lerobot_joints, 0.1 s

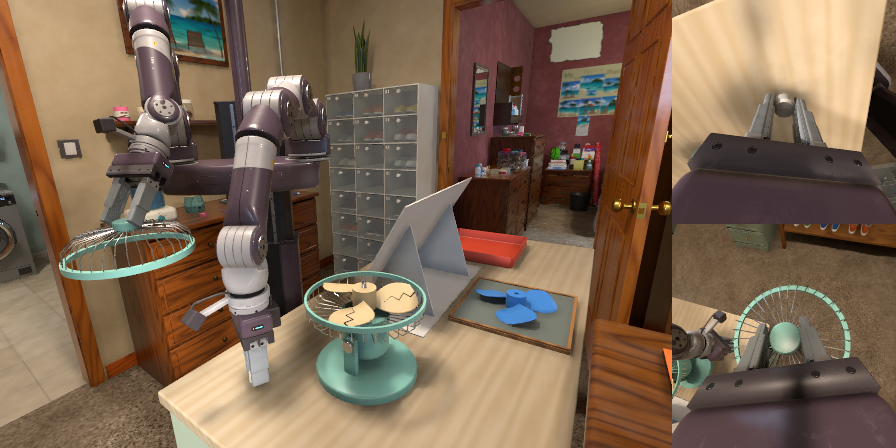R joints -22 -8 60 99 -103 23 -47, 467 -120 279, 62 -16 -77, -25 -97 0, 42. L joints -10 74 20 51 0 35 125, 549 100 18, 0 0 -100, -91 -42 0, 29. Torso joints 879. Base. Camera 1057 235 407, -96 2 -26, 4 100 -5
{"right_j1.pos": -21.5, "right_j2.pos": -8.1, "right_j3.pos": 59.7, "right_j4.pos": 99.4, "right_j5.pos": -102.9, "right_j6.pos": 22.7, "right_j7.pos": -46.9, "right_grip.pos": 45, "left_j1.pos": -10.3, "left_j2.pos": 73.7, "left_j3.pos": 19.8, "left_j4.pos": 50.9, "left_j5.pos": 0.1, "left_j6.pos": 35.3, "left_j7.pos": 124.8, "left_grip.pos": 31, "t1.pos": 878.7, "forward.pos": 0.0, "left.pos": 0.0, "turn_left.pos": 0.0}

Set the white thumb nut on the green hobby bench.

{"right_j1.pos": -21.6, "right_j2.pos": -8.1, "right_j3.pos": 59.6, "right_j4.pos": 99.5, "right_j5.pos": -102.9, "right_j6.pos": 22.7, "right_j7.pos": -46.9, "right_grip.pos": 34, "left_j1.pos": -10.3, "left_j2.pos": 73.8, "left_j3.pos": 19.8, "left_j4.pos": 50.8, "left_j5.pos": 0.1, "left_j6.pos": 35.5, "left_j7.pos": 124.4, "left_grip.pos": 59, "t1.pos": 878.8, "forward.pos": -0.1, "left.pos": 0.0, "turn_left.pos": 0.0}
